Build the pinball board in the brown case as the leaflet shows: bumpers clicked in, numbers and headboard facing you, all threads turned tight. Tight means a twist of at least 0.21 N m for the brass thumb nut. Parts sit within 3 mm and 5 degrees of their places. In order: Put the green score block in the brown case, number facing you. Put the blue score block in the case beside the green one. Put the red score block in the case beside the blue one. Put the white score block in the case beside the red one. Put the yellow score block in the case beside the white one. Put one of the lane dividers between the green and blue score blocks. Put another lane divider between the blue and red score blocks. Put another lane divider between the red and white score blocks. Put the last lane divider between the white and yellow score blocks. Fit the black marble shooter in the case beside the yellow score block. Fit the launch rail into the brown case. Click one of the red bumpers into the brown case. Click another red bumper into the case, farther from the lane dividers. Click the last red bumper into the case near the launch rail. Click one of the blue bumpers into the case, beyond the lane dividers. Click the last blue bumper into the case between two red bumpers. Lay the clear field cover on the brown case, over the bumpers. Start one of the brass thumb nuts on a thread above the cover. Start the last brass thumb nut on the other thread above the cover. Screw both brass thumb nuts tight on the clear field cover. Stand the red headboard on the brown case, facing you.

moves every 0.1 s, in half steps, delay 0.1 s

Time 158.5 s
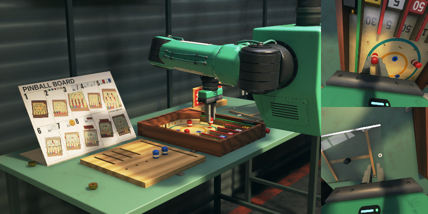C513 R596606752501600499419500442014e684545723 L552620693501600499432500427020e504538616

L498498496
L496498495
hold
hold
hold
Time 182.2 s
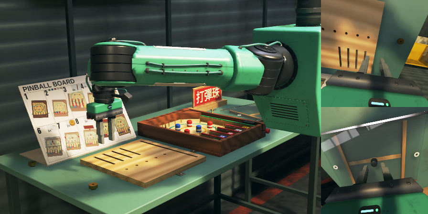C513 R622619769501600499418500443039e697547717 L455606586501600500432500427032e474531497

hold
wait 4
R504504498500502500500
R505512496501502498500
R502526497
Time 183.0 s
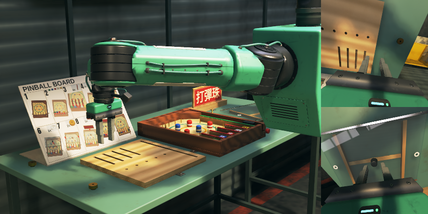C513 R622620769501600499418500443039e697547717 L455606586500600499432500427032e474531497

R501532498e488502507
R501526498
R501514498
hold
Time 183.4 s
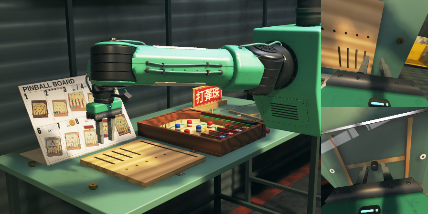C513 R623626769502600500418501443039e696547718 L455606586500600499432500427032e474531497

R501500498
R501498498500502500461
hold
hold
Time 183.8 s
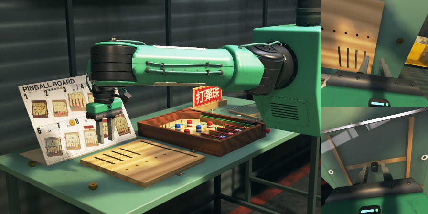C513 R623627769502600500417501444036e696547718 L455606586500600499432500427032e474531497

hold
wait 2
R499490497
R496478495
R484458485502498501500
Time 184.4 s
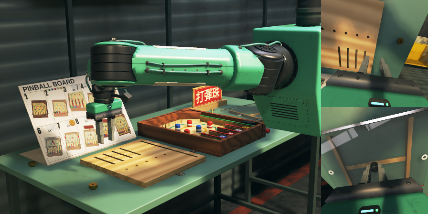C513 R623626768502600499417501444021e696547718 L455606586500600499432500427032e474531497

R467440471502496501500
R438418445500494500500
R413408426499494502500
R397420413499492502500
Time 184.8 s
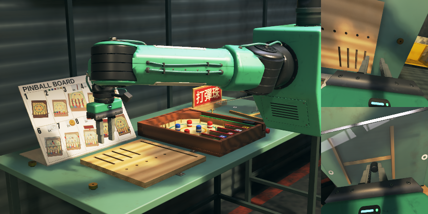C513 R613613761501600500419501442021e696546718 L455606586500600499432500427032e474531497

R392444410500492500500e431492531
R390468406500492500500
R390486406500492500500
R390494406499490502500
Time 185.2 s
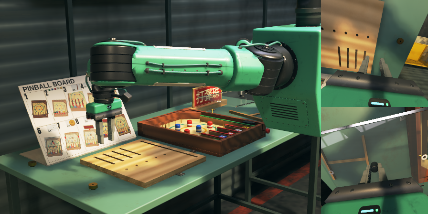C513 R591604742502600500422501438021e684545723 L455606586500600499432500427032e474531497

R390496406499490502500
R391496407499492502500e389506520
R391496407500492500500e385502515
R391496407500492500500e377502508
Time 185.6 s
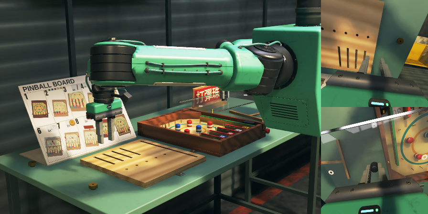C513 R567604723501600500425501433021e663546729 L455606586500600499432500427032e474531497

R391496407499492502500e371508499
R390496408499492502500e374508491
R395498412499492502500e377506483
R410510422501492503500e390510478
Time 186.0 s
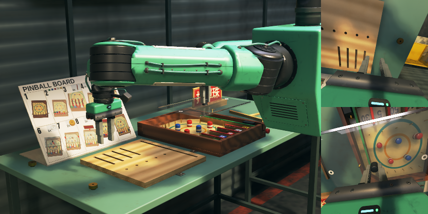C513 R544604704501600500429501429021e637547729 L455606586500600499432500427032e474531497

R428520435501494503500e410512477
R454520460
R481514482500498500500
R498506496
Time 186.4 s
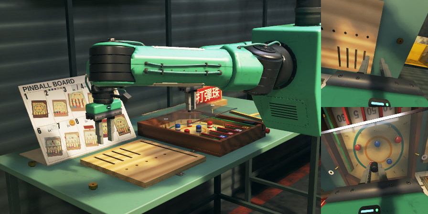C513 R530608692501600500432501427021e618549725 L455606586501600499432500427032e474531497

hold
hold
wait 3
R503496502
hold
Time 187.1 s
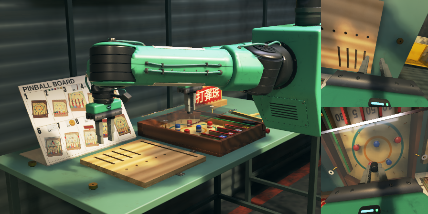C513 R530609692501600500432501427021e617550724 L455606586501600499432500427032e474531496

R503496502
hold
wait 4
R503498499
R504502501498502499500
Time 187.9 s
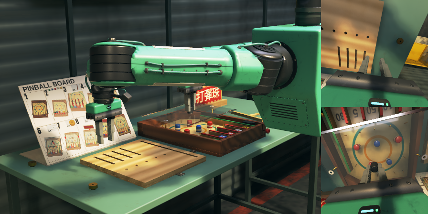C513 R530609693501600500432501427021e617550724 L455606586501600499432500427032e474531497

R504510501
R504518501
R503520499
R503518499
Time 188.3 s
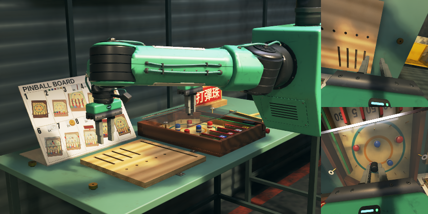C513 R530612693502600499432501427021e617551724 L455606586501600499432500427032e474531497

R503514499
R503510499
hold
hold
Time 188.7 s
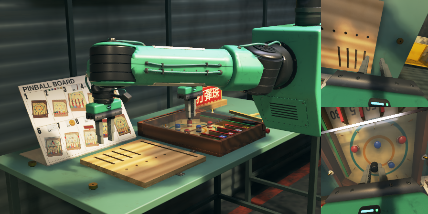C513 R530616693502600500432501427021e617553724 L455606586501600499432500427032e474531497

hold
R503500499500500500511
hold
hold
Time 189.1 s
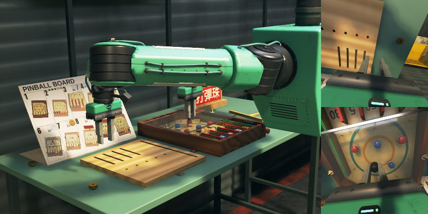C513 R530616693502600500432501427031e617553724 L455606586500600499432500427032e474531497

hold
R502496501
R502488501
R503476499
R506460502
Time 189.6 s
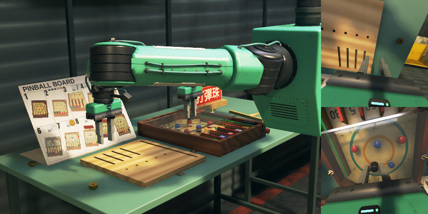C513 R530615693502600500432501427032e617553724 L455606586501600499432500427032e474531497

R510450507
R525460524500504500500
R544478546500506500500
R567494573500510500500
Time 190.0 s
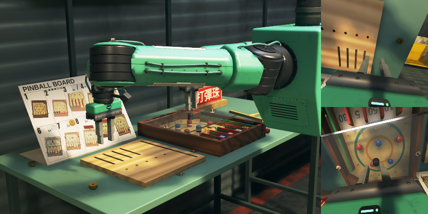C513 R532607695502600500431501428032e620549725 L455606586501600499432500427032e474531497

R584498591500512500500
R594498601500512500500
R598498605500514500500
R598498605500514500500
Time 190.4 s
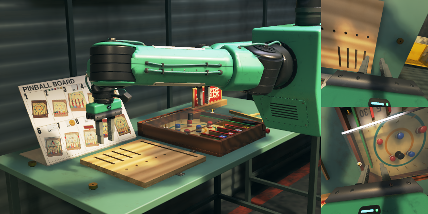C513 R548606712502600500425501433032e639548729 L455606586501600499432500427032e474531497

R596498604500514500500e599490498
R595498606500514500500e590486495
R595498606502514501500
R596498604503514499500
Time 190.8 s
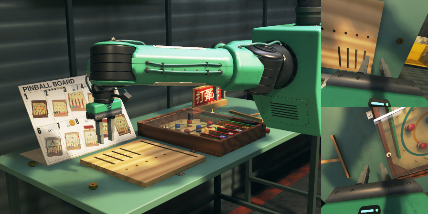C513 R568606735501600499419500441032e661546729 L455606586500600499432500427032e474531497

R593496602501514498500
R584498591500512500500
R569498574500510500500
R547498548
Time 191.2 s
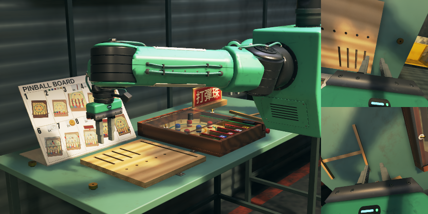C513 R587606756501600499414500449032e675546726 L455606586500600499432500427032e474531496

R525498524
R509498508
R503498502
R501498498502502501500
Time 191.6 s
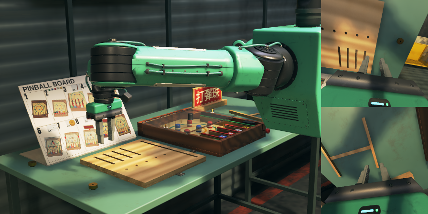C513 R594606763501600499412501452032e678546725 L455606586500600499432500427032e474531497

hold
R501498498500500500500
hold
hold
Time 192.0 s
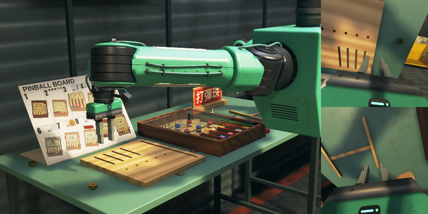C513 R594606763501600500412500452032e678546725 L455606586500600499432500427032e474531497

hold
hold
R501498496
R499498494
hold
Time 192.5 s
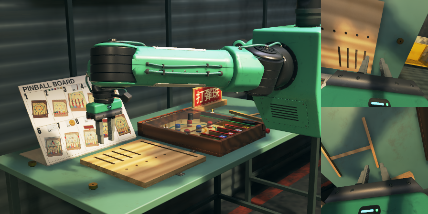C513 R594606763501600499412501452032e678546725 L455606586500600499432500427032e474531497

hold
hold
B504500500
B514498500
L500500500 B528496500
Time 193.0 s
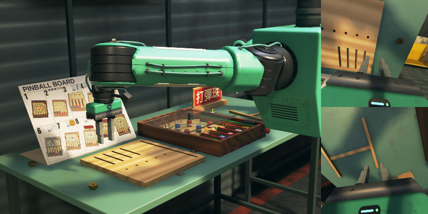C513 R593606763501600500412501452032e678546726 L455606586500600499432500427032e474531497

B540495500
B546495500
B543495500
B535496500
